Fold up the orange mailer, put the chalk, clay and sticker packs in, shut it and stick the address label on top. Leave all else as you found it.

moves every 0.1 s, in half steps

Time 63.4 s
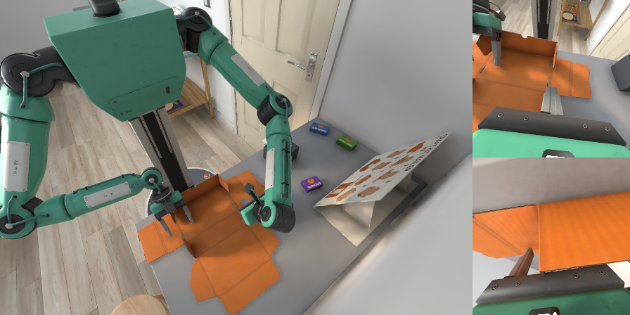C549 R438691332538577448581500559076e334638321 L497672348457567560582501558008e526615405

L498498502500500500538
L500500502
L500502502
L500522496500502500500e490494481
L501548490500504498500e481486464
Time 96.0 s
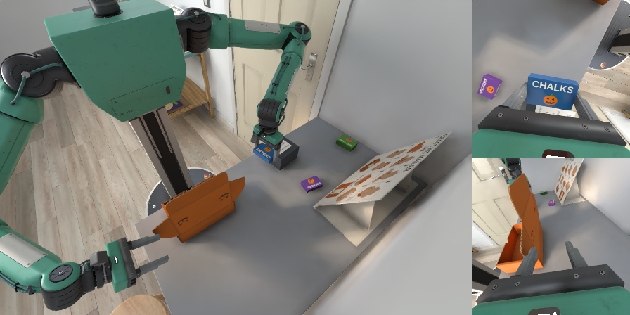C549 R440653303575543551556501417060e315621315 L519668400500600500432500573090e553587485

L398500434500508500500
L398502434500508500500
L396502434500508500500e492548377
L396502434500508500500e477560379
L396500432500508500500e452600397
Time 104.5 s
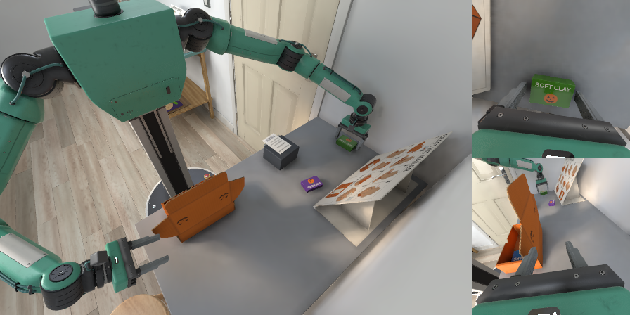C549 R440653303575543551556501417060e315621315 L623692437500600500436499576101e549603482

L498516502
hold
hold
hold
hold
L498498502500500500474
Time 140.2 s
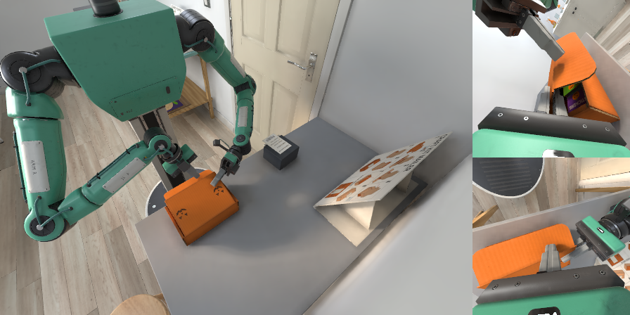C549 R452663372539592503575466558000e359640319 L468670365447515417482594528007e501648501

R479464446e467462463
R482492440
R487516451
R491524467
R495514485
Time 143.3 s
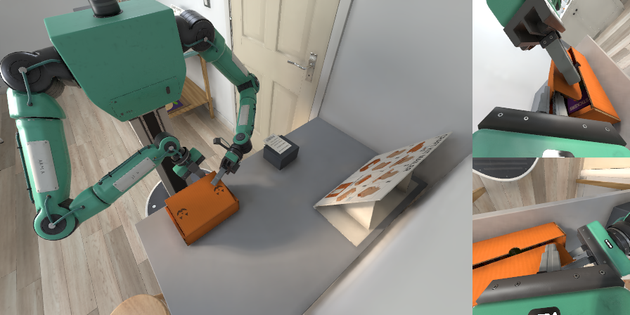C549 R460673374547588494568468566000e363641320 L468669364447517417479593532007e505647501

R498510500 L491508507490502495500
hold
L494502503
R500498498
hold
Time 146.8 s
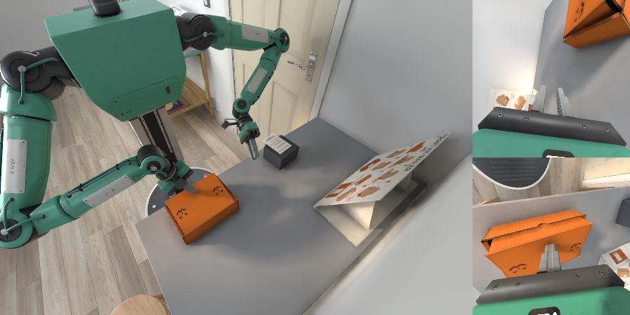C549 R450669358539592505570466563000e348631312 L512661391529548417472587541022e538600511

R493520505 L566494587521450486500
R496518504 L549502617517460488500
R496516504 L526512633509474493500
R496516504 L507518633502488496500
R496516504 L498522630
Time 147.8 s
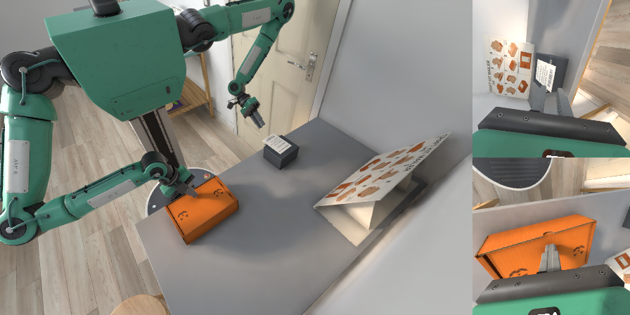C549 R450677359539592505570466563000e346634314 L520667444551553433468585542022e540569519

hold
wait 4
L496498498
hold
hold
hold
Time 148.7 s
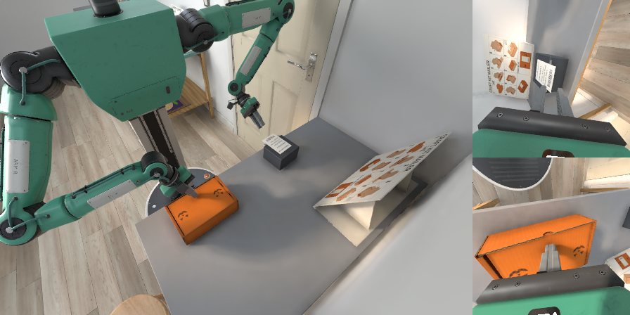C549 R450677359539592505570466563000e346634314 L520667444552553433467585542022e540569519

R496466496500500502500e509484485 L505514490483506486500
R494434483499500506500e519468472 L512530479466510475500
R485440444498502518500e516452459 L515536473462512474500
R471466403495504532500 L517530471466510477500
R463480382494504540500 L517518469477506484500
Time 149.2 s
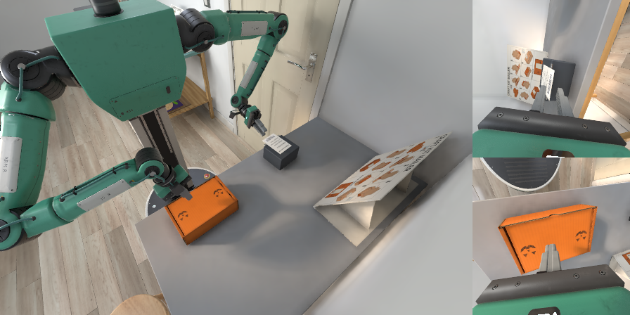C549 R447667347526596503575478562000e348625307 L524675439553525419486597520022e536587521

R463484382496504540500 L517504471489502493500
R469488403497504532500 L518498476496500496500
R477490427498504524500 L516498479498500498500
R486492460499502514500 L509498489
hold
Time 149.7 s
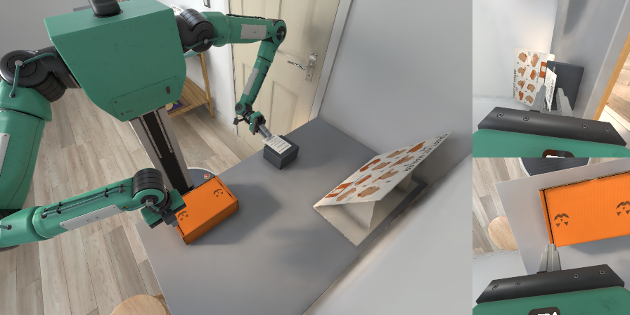C549 R440664324500600501580499560000e350615301 L528676432553518417490598515022e535592521

hold
R498500502498500500500
hold
hold
L498498500500500500478
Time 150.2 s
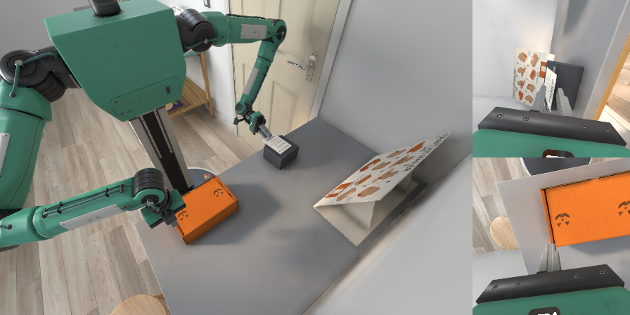C549 R440664324500600500580500560000e350615301 L529675432553518417490598515022e535592521

hold
hold
hold
hold
L498504502502500500500
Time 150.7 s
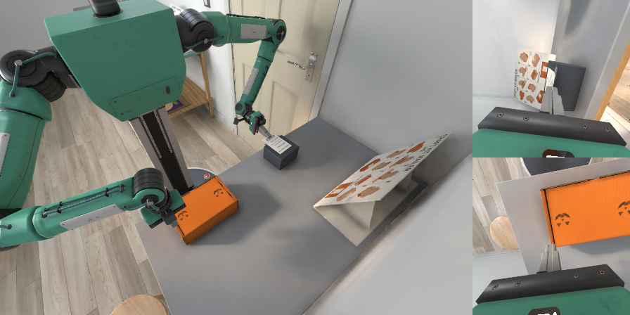C549 R440664324500600500580500560000e350615301 L529675432553516417491599514000e535592521

L498502502
L491494509
L486480517
L477460526
L473444528
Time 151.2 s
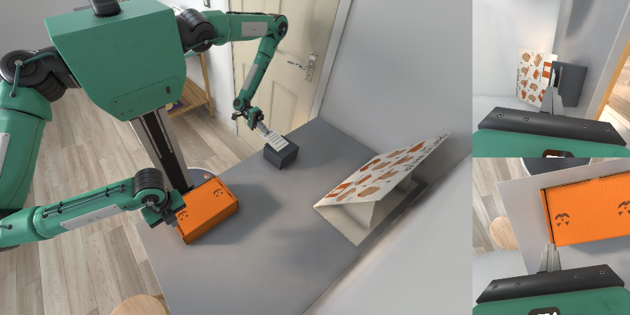C549 R440664324500600500580500560000e350615301 L526669436553518417490598515000e536587521

L465434525
L459432510500502498500
L445452471
L432476429
L426490407498502500500
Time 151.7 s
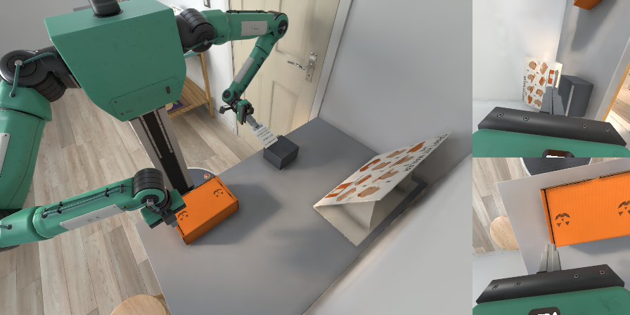C549 R440664324500600500580500560000e350615301 L512657428552518417491598515000e536585521

L427496401e471614491
L429498399500504500500
L427498397
L427500399500504500500
L427500399500504500500
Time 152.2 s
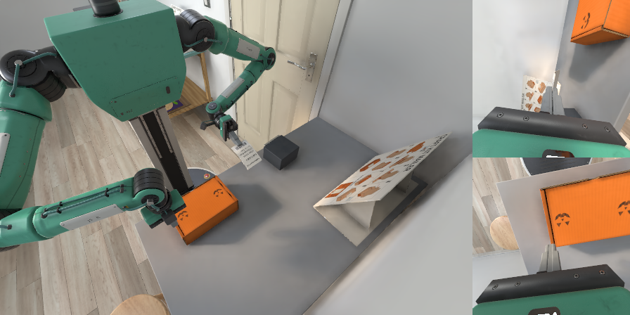C549 R440664324500600500580500560000e350615301 L493657401551517416492599515000e525619515

L427500399e444620430
L425502400500504500500e441612418
L423502404e434602415
L418504408e426592413
L412506415500502502500e420580412
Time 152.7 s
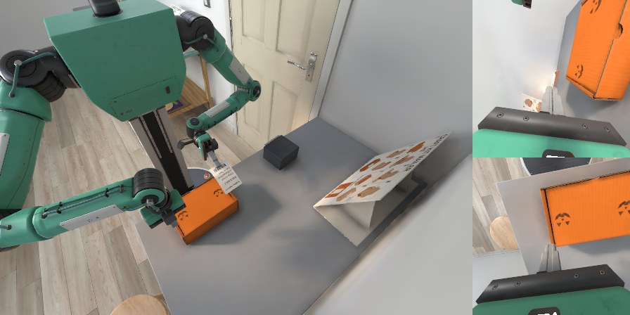C549 R440664324500600500580500560000e350615301 L472658374550517415492599515000e507648494

L407510421e418570412
L407512425500502500500
L408510429
L423508442
L444504458e453520449
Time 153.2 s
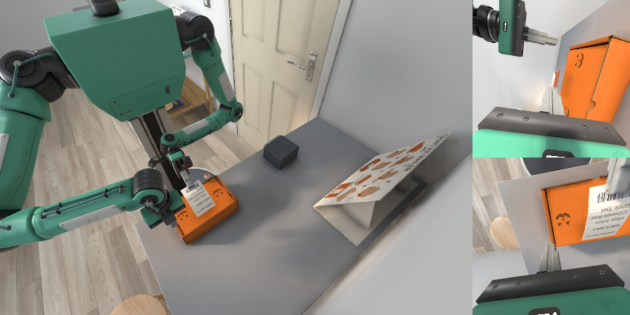C549 R439664324500600500580500560000e350615301 L449661356550517415492599515000e483663473

L472502481
L492500497
L500500502
hold
R504498504 L500502502
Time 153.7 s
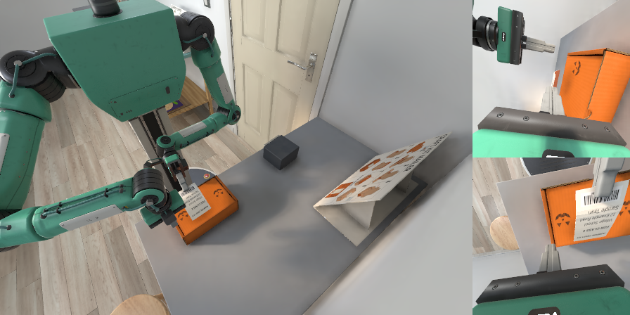C549 R440664324500600500580500560000e350615301 L447661354549517415491599515000e481665469

R522502518 L502514502
R547506535 L504530502
R562506546 L504536502
R564508548e575514513 L504538504
R558520546e567516516 L502536504
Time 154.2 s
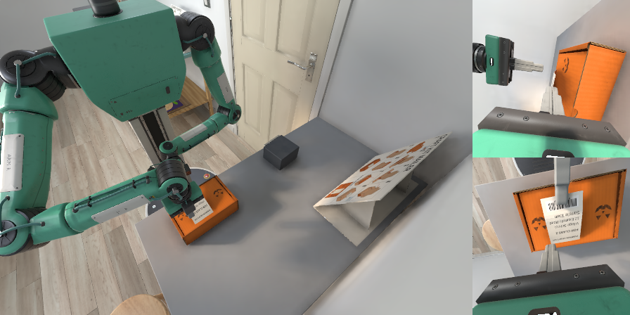C549 R453666334500600500580500560000e364619303 L448670354549517415491599515000e481664470

R549534539e554522521 L500534502
R526546523e526524519 L500520500
R509550509e505520513
R500534500
R498516502
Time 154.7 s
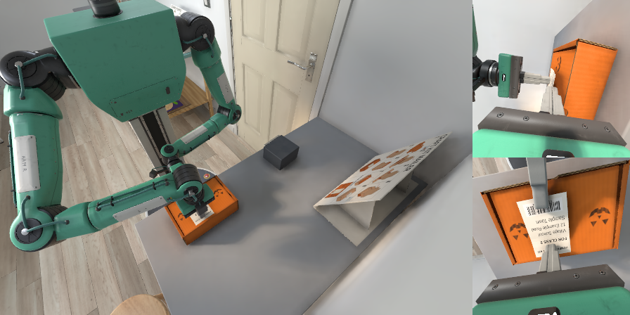C549 R459677338500600500580500560000e371624307 L448674354549517415491599515000e481665470

R500506502
R500506502
hold
hold
L500500502500500500510
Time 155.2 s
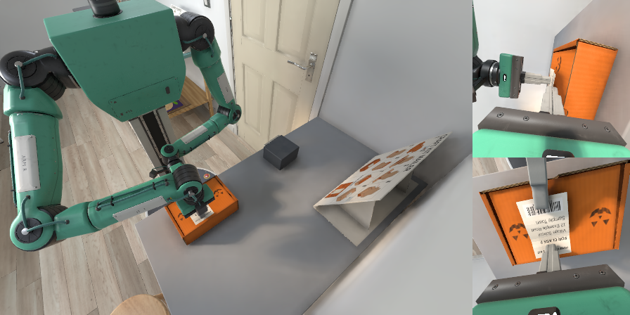C549 R459677338500600500580500560000e371624307 L448674354549517415491599515002e481665470

hold
hold
L500498502
L491498513
L477496532
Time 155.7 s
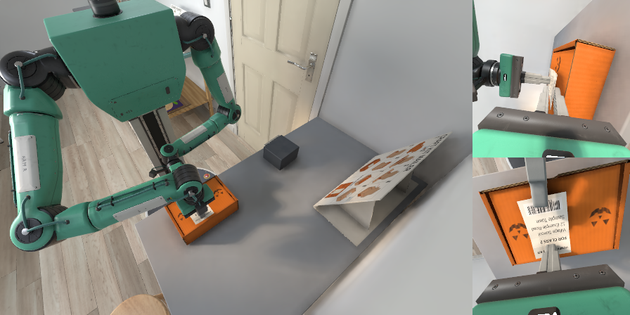C549 R459677338500600500580500560000e371624307 L446674355549517415491599515010e481665471

L465496551e489498527
L461498555e489496529
L463500551502500500500e483498529
L463504547e483500529
L479516528506500503500
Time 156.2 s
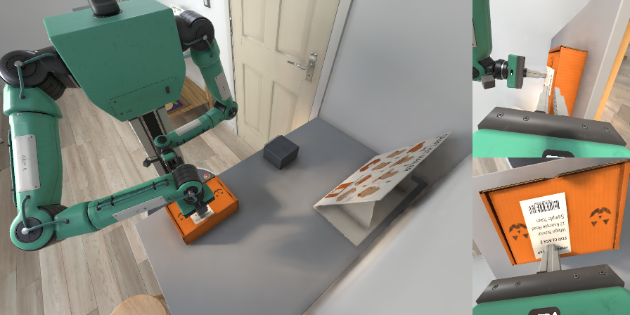C549 R459677338500600499580500560000e371624307 L436674369549519415491598517010e477664479

L504532496513500507500
R493506507 L521538474515500509500
R484506521 L523532468513500507500
R477506532 L518520478508500505500
R473506536
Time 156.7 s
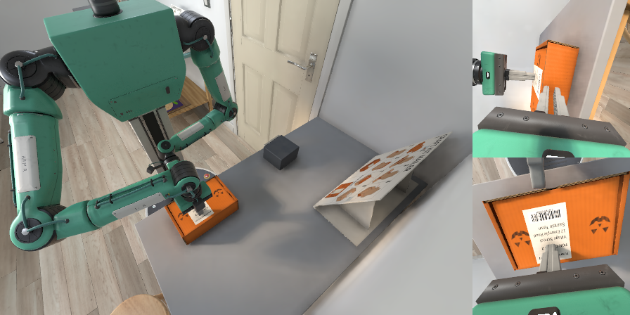C549 R456677342501600499580500560000e370625308 L441682363547530417485595526011e477664477

R473506536 L504502496
R475506534
R475506534
R475506534
R473506536504500502500
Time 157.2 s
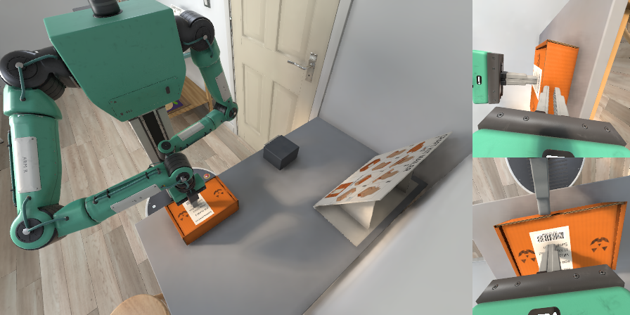C549 R450678349501600499580500560000e366628309 L441682363547530417485595526010e477664477

R475506536
R475506536
R475506536e491506505
R479502528
R489492515
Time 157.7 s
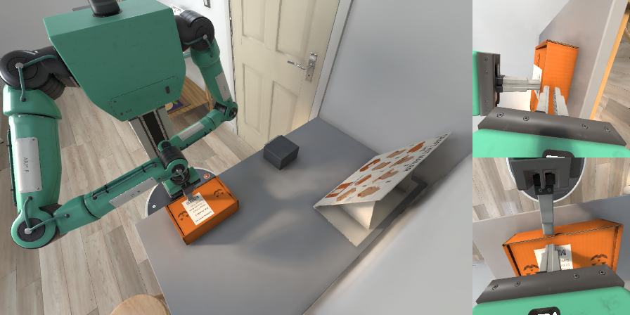C549 R444678357500600500580500560000e364630310 L441682363547530417485595526010e477664477

R496476504 L498500502
R500460496 L491500511
R500464496 L489500515
hold
hold
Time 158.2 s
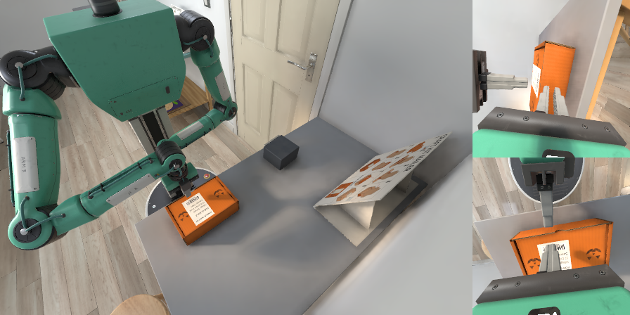C549 R444671356500600500580500560000e365628309 L440682365547531417485595527010e476664478

hold
R498498502
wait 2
L500498504
hold
L500500502
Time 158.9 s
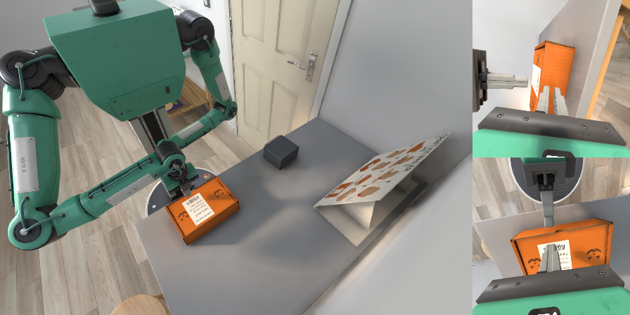C549 R444671356500600500580500560000e365628309 L440682365547531417485595527010e476664478

L500500502
hold
R498496498498500500540 L505498507500500500540e510500499
R484484480498500500540 L528494525e533492517
R466470461500500500540 L556488543e556478542
R449458445500500500540 L579482562500500500500e575464561
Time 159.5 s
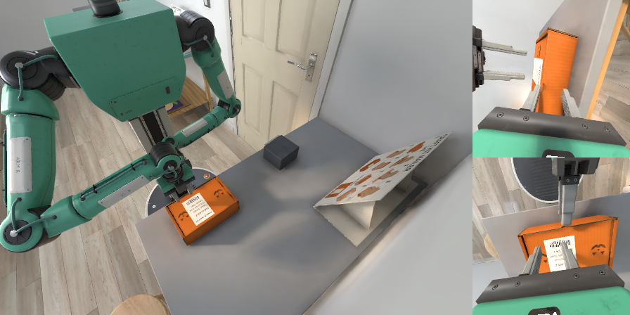C549 R440668351500600500580500560048e360625306 L446681370547531417485595527050e483662483

R440452436 L592480571502498500500e586452570
R438450432 L600478568506496503500e584446564
R442452434 L605474558509492507500e579442558
R453460447 L608472550513488509500e574440545
R465470463 L606472542515484509500e567442534
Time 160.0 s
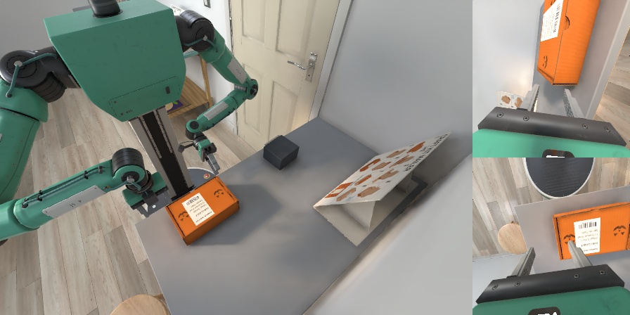C549 R425656334500600500580500560070e340612300 L474675386549539422479592533050e506647500

R482484480 L589476535513486507500e556450525
L564482526510490505500
R498500502 L535490515506494503500
hold
hold
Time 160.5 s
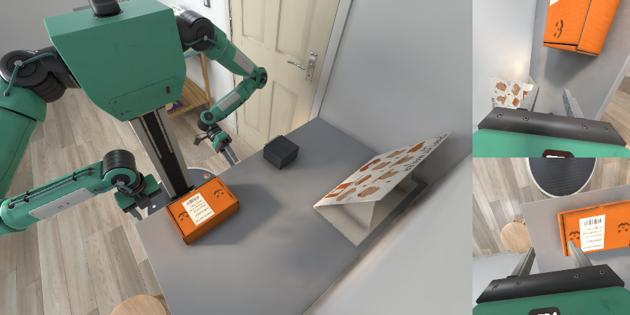C549 R423654331500600500580500560070e336610300 L489671392553547430472588538050e515638504

hold
hold
hold
hold
hold
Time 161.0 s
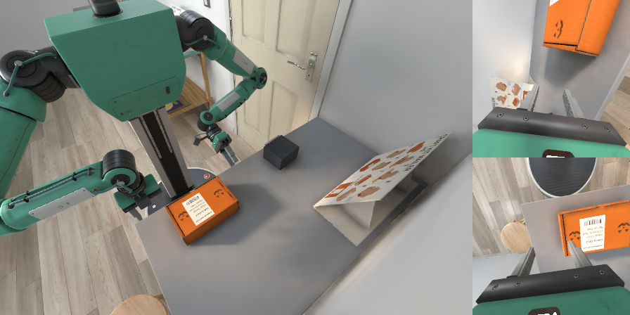C549 R423654331500600500580500560070e337610300 L489671392553547430472588538050e515638504

hold
hold
hold
hold
hold
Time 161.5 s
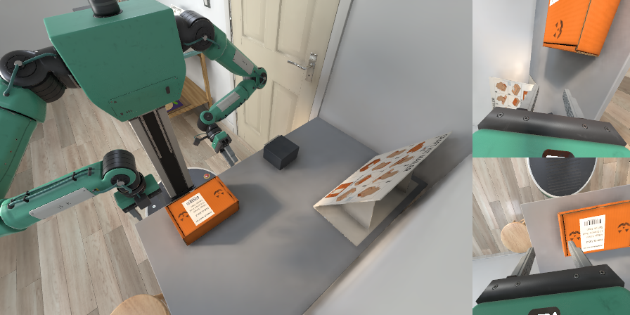C549 R423654331500600500580500560070e337610300 L488671392553547430472588538050e515638504

done
